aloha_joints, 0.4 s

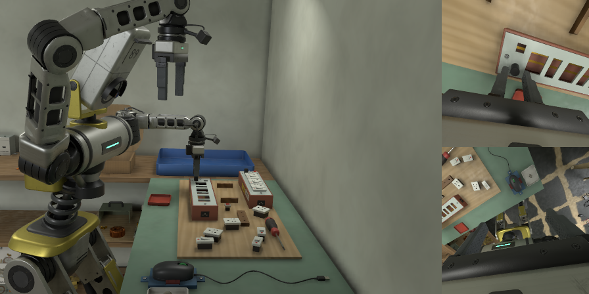R joints 162 21 -119 78 -27 109 -129, 323 -110 1291, 0 0 -100, 0 -100 0, 110. L joints 96 118 -95 110 -92 91 -166, 211 552 903, 0 0 -100, 37 -93 0, 27. Torso joints 367. Base. Camera 660 -1086 1390, -20 95 -22, 97 22 5
[1.676, 2.066, -1.659, 1.927, -1.613, 1.589, -2.899, 0.25, 2.826, 0.358, -2.069, 1.358, -0.475, 1.906, -2.257, 1.00, 0.367, 0.000, 0.000, 0.000]

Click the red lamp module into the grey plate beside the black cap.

[1.659, 1.963, -1.583, 1.960, -1.571, 1.647, -2.471, 0.25, 2.826, 0.358, -2.069, 1.358, -0.475, 1.906, -2.257, 1.00, 0.367, 0.000, 0.000, 0.000]
